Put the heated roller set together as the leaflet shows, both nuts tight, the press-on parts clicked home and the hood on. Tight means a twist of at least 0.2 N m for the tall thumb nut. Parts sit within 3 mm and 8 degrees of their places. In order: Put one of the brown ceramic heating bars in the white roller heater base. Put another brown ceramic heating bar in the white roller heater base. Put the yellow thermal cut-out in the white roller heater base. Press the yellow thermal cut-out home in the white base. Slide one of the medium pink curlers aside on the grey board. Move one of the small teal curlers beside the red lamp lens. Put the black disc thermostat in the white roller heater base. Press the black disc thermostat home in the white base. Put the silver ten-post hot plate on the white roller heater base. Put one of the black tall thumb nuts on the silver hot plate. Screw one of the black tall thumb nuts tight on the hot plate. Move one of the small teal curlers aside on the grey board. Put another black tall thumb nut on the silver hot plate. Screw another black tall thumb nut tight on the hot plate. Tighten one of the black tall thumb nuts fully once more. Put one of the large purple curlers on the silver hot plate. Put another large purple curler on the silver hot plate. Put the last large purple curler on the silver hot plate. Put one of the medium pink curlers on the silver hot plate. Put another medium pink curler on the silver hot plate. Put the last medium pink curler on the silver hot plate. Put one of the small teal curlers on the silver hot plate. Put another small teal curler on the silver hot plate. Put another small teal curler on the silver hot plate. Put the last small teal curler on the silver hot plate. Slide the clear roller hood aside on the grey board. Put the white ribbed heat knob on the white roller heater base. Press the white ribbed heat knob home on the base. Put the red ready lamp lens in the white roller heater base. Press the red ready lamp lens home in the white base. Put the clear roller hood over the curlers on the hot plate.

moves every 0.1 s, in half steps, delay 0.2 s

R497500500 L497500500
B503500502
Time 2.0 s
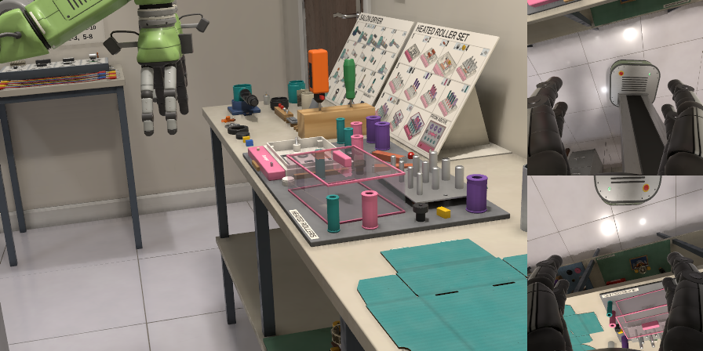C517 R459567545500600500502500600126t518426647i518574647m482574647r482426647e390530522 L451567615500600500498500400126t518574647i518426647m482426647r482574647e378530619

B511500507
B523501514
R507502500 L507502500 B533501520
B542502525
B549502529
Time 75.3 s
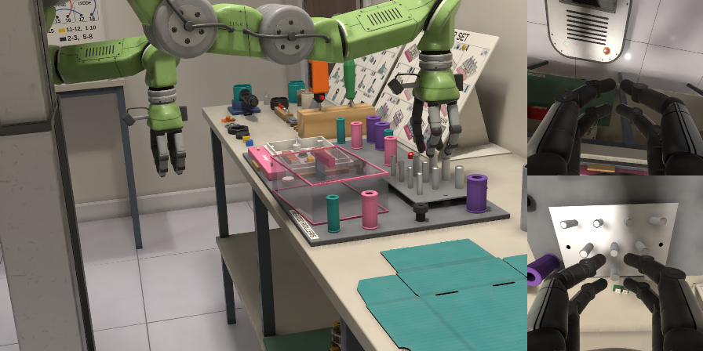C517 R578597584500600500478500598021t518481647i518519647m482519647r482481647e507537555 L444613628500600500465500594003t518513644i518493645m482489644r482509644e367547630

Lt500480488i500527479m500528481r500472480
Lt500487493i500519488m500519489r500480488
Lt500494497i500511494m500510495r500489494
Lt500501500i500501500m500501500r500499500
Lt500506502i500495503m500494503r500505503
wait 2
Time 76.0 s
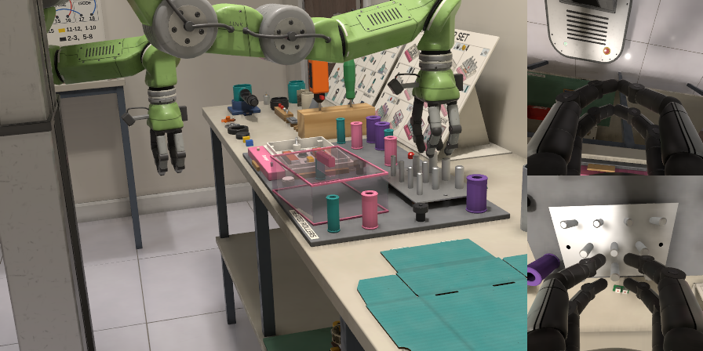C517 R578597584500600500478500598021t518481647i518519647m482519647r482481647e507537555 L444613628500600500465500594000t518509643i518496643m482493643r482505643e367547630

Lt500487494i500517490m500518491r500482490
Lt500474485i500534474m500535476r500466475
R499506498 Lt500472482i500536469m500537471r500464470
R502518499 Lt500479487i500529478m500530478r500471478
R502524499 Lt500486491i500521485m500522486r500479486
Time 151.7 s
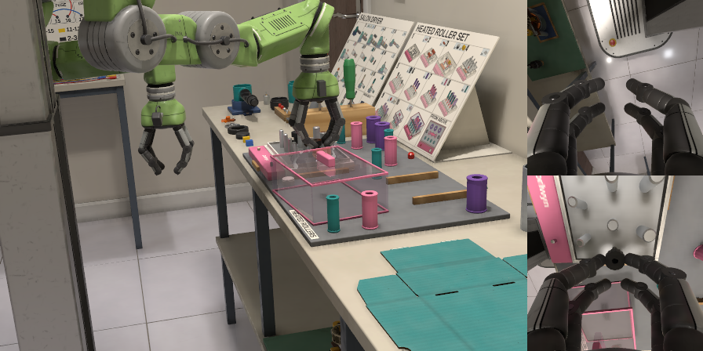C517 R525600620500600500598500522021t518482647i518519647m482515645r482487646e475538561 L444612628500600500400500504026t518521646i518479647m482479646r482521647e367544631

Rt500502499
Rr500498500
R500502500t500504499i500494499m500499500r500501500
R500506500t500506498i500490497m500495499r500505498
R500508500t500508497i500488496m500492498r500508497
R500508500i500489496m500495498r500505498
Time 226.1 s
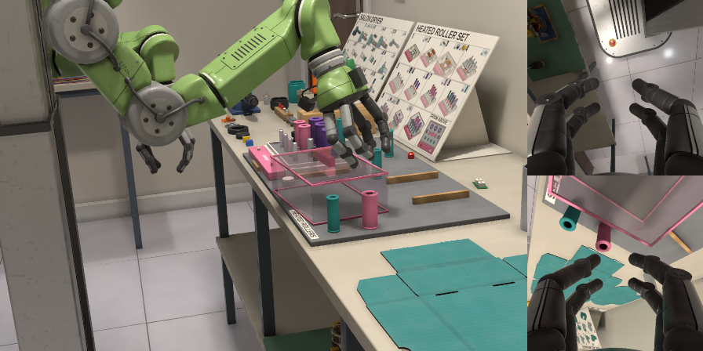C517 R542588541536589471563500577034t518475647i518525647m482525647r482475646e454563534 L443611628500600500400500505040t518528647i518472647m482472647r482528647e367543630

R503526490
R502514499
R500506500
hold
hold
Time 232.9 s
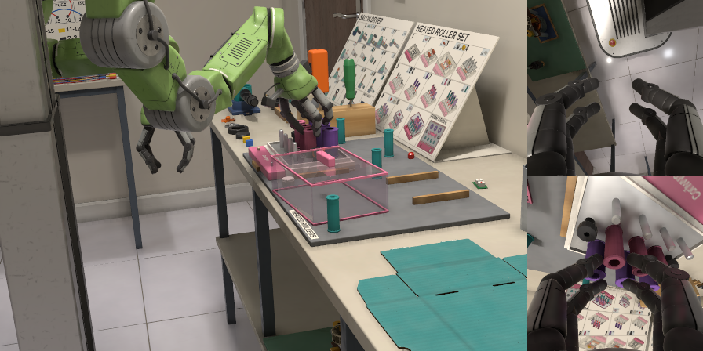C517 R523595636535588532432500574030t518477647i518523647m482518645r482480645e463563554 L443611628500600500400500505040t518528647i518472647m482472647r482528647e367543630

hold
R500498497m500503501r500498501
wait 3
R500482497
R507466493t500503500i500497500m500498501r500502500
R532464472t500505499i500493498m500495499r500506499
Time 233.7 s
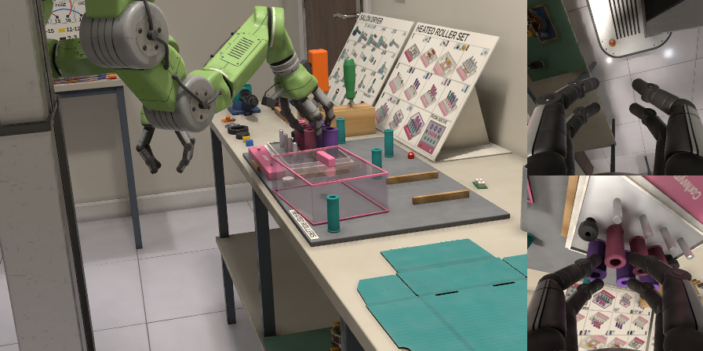C517 R524595636535588532432500574033t518476647i518525647m482524646r482476647e463563554 L443611628500600500400500505040t518528647i518472647m482472647r482528647e367543630

R558472451t500502500i500497500m500498500r500502500
R575488436
R581500432t500499500e527506486 Le500498500
R583506430i500501500
R580506433500500500500
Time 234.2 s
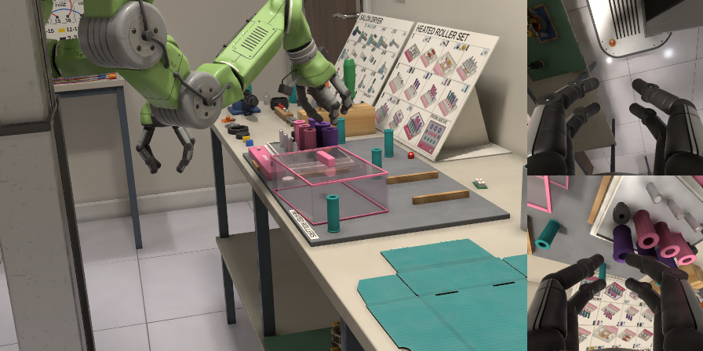C517 R535588627535588532432500574026t518479647i518521647m482521646r482479646e467561552 L443611628500600500400500505040t518528647i518472647m482472647r482528647e367543630

R568512441
R553516454
R529522472
R509522489
R500514497
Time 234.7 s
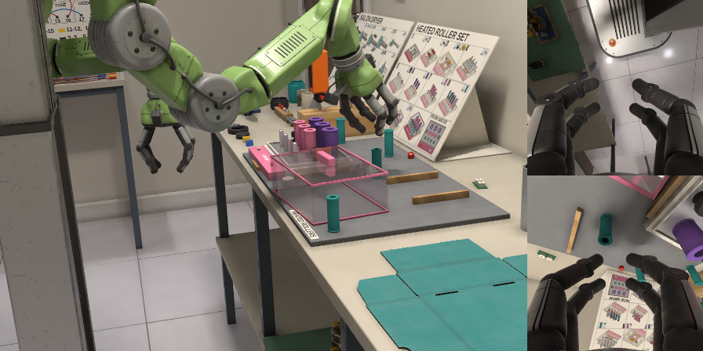C517 R555591610534588532432499573027t518478647i518522647m482521647r482479647e474562549 L444611628500600500400500505040t518528647i518472647m482472647r482528647e367543630

hold
hold
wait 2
R497500500
hold
hold
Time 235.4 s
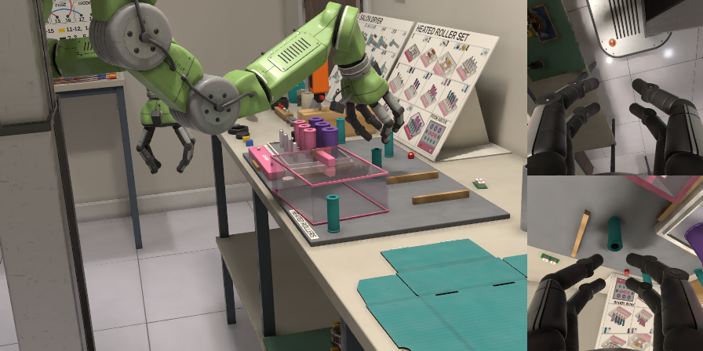C517 R556594609535588532432500574027t518478647i518522647m482521647r482479647e474563548 L444611628500600500400500505040t518528647i518472647m482472647r482528647e367543630

hold
R499510498
R497520500
R499526498
R499526498t500503500i500497500m500497500r500503500
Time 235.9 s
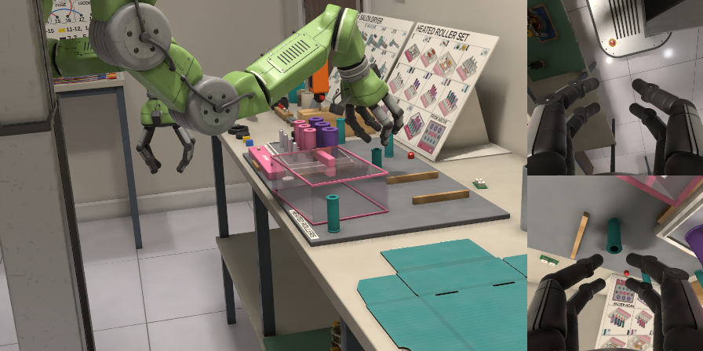C517 R556596609534588532432500574027t518478647i518522647m482521647r482479647e473563548 L444611628500600500400500505040t518528647i518472647m482472647r482528647e367543630

R499518498t500505500i500495500m500495500r500505500
R500510500t500505500i500495500r500505500
Rt500503499i500495499m500496499r500505499
R499502498t500511496i500484494m500484494r500516494
Rt500518492i500474488m500476488r500524488
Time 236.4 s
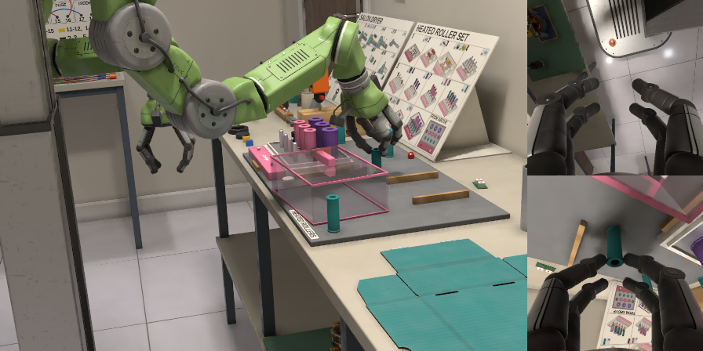C517 R556601609534588532432500574019t518483647i518518647m482517646r482484646e472564547 L444611628500600500400500505040t518528647i518472647m482472647r482528647e367543630

Ri500475488m500479489r500521489
R499496498t500515494i500478490m500489495r500511495
R497484500t500513495i500480492m500491497r500509497
R495466504i500482493m500493498r500507498
R481446514t500512496i500483494m500494498r500506498
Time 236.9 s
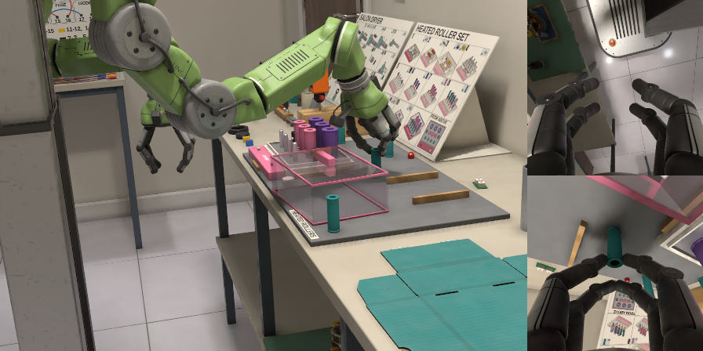C517 R556601609534588532432500574015t518484646i518516646m482506642r482495642e472564547 L444611628500600500400500505040t518528647i518472647m482472647r482528647e367543630

R461432525t500510496i500485494m500495498r500505498
R442436539t500508497i500487495m500497499r500503499
R429448551t500507498i500489496m500499500r500500499
R422458556t500505498i500491497m500501500r500498500
R419462556i500493498m500503501r500498501
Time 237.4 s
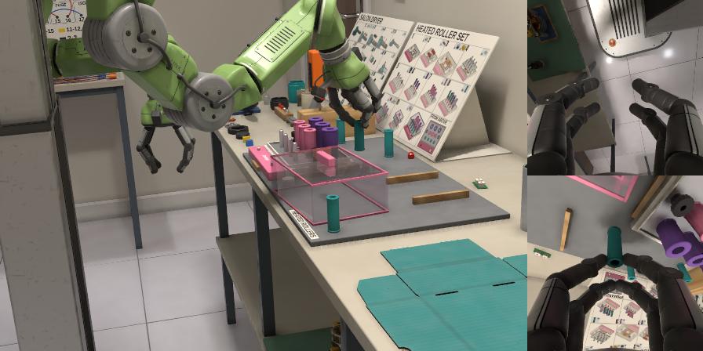C517 R544584618535588532433500574016t518484646i518516646m482507643r482493643e470561551 L444611628500600500400500505040t518528647i518472647m482472647r482528647e367543630

R419464556t500504498i500494498m500504501r500497501
R420466557m500502501r500498501
R420474557t500506498i500492497r500501500
R423488553t500508498i500489496m500496499r500504499
R440516540t500509497i500487495m500494498r500506498
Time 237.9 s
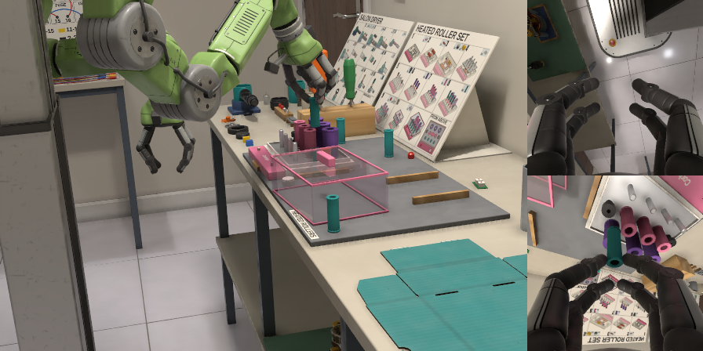C517 R522575633535588532433500574017t518483646i518516647m482510644r482491644e465558557 L443611628500600500400500505040t518528647i518472647m482472647r482528647e367543631

R463538527m500495498r500504498
R482540513t500506498i500490497m500499500r500500499
R494530502t500505499i500493498m500502501r500497501
R499516496t500504499i500494498m500504501r500496502
Rt500503499i500495498m500504501r500496502
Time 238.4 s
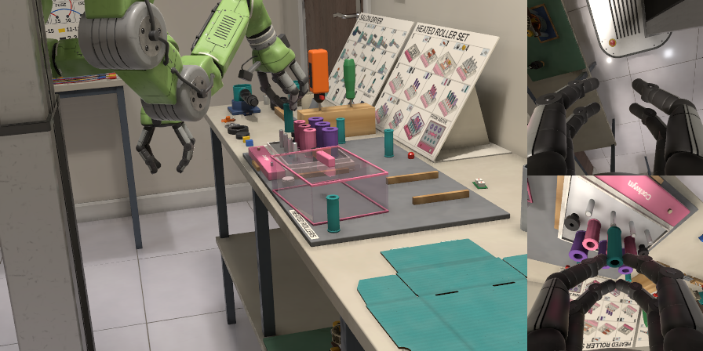C517 R513583640535588532432500574017t518484647i518517647m482507644r482492643e461560557 L443611628500600500400500505040t518528647i518472647m482472647r482528647e367543631

Ri500496499m500504501r500496501
Rt500502499i500497499m500503501r500497501
Rm500503501
R500504497t500504499i500495498m500499500r500501500
R501512494t500506498i500492497m500497499r500503499
R499524496i500491497m500496498r500504498
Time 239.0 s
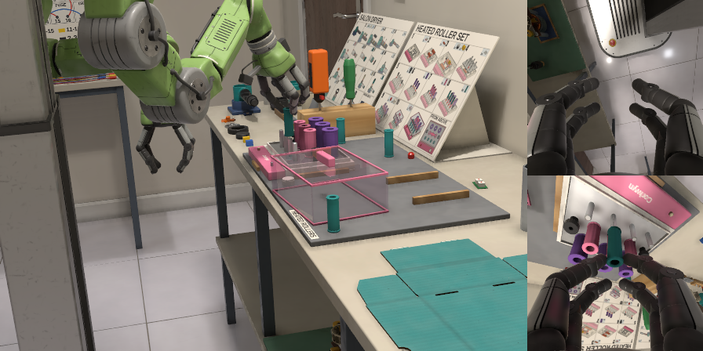C517 R513583640535588532432500574018t518483647i518517647m482513646r482487646e461560556 L443611628500600500400500505040t518528647i518472647m482472647r482528647e367543630

R499534498i500492498m500497499r500503499
R502538499t500505498i500493498m500499500r500501500
R502536499m500501500r500499500
R500528497t500504499i500494498m500502501
R499518498t500503499i500496498r500499500
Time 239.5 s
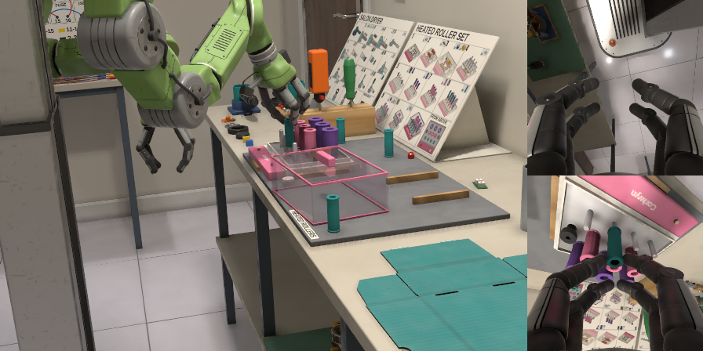C517 R513592640534588532432500574017t518484647i518517647m482509644r482491644e460563554 L443611628500600500400500505040t518528647i518472647m482472647r482528647e367543630

Rt500501499i500499499m500499500
Rt500499500i500501500m500499499
Ri500501500m500500499r500499500
Rt500498500i500502500m500502500r500498500
Rt500498500i500502500m500503500r500497500
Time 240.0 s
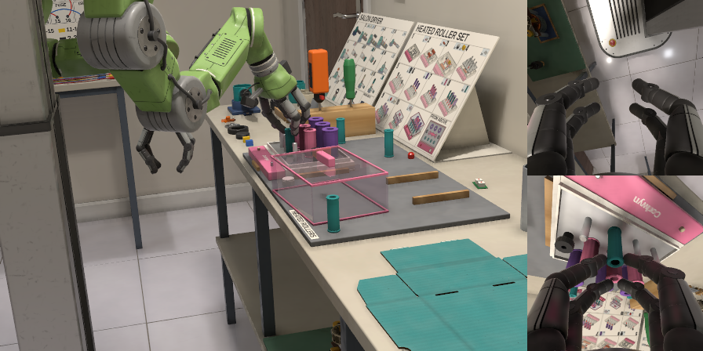C517 R513595640535588532432500574019t518483647i518518647m482510645r482490644e460563553 L443611628500600500400500505040t518528647i518472647m482472647r482528647e367543630

Rt500496500i500504500m500505501r500495501
Rt500498500i500502500m500507501r500493501
Rm500507502r500493502
Rt500498500i500501500m500507502r500493502
Rm500505501r500495501
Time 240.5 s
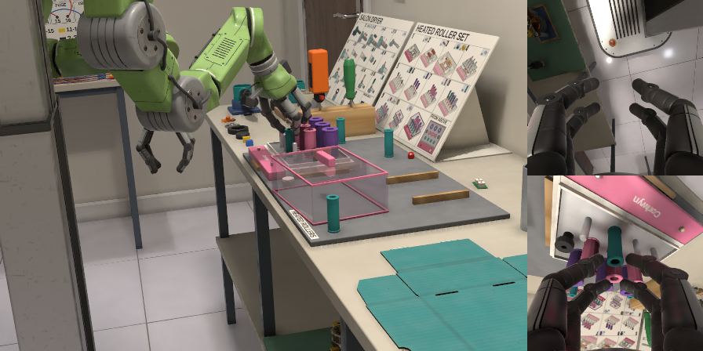C517 R513595640535588532432500574026t518479647i518522647m482516645r482484645e460563553 L443611628500600500400500505040t518528647i518472647m482472647r482528647e367543630

hold
R502496499m500502500
R502480499
R510466500t500501500i500499500m500500501
R543466506m500499500r500501500
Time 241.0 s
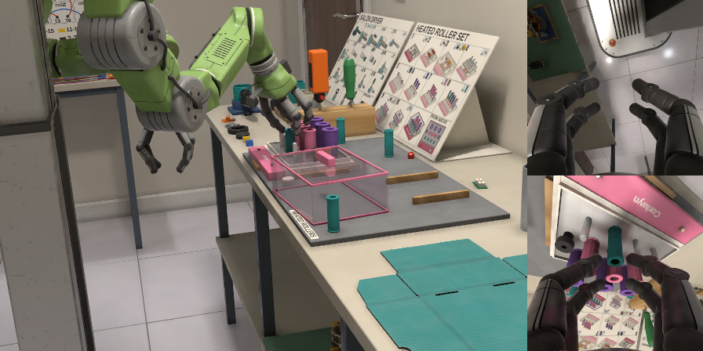C517 R513594640535588532432500574029t518477647i518522647m482522646r482478646e460563554 L443611628500600500400500505040t518528647i518472647m482472647r482528647e367543630

R579472510m500499500
R598486513
R608498516
R611504514
R611504514
